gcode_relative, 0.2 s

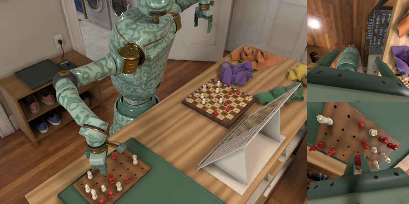R 293 -683 847, 0 0 -100, 51 -86 0, 16. L 263 428 947, 1 0 -100, 89 -46 1, 110. Base. Camera 742 -1084 1630, -38 67 -64, 88 47 -3

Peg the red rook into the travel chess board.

T1 G91 G1 X14.0 Y24.2 Z12.9 A0.0 B0.0 C0.0 S0.4
